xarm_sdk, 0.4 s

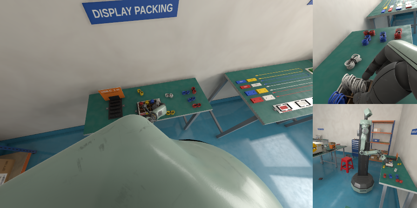R 330 418 850, 27 72 -64, 94 -35 1, 18, tips 20 31 149, 20 83 150, 8 54 76, -14 52 67. Base. Head 56 59. Camera 68 56 1597, 29 43 -85, 83 -56 0
arm.set_servo_cartesian([330.2, 418.1, 850.1, 179.2, -50.0, 70.2])
arm.set_gripper_position(135)
arm.move_thumb(19.6, 31.0, 149.3)
arm.move_index(19.9, 82.9, 150.3)
arm.move_middle(8.1, 53.7, 75.6)
arm.move_ring(-13.6, 51.8, 67.2)
base.move(0.0, 0.0, 0.0)
head.move(55.7, 58.7)

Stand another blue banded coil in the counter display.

arm.set_servo_cartesian([330.3, 418.1, 850.0, 179.2, -50.0, 70.2])
arm.set_gripper_position(161)
arm.move_thumb(19.6, 28.4, 149.2)
arm.move_index(19.9, 83.7, 150.2)
arm.move_middle(8.1, 52.1, 83.8)
arm.move_ring(-13.6, 49.2, 74.4)
base.move(-0.1, 0.0, 0.0)
head.move(55.6, 58.7)
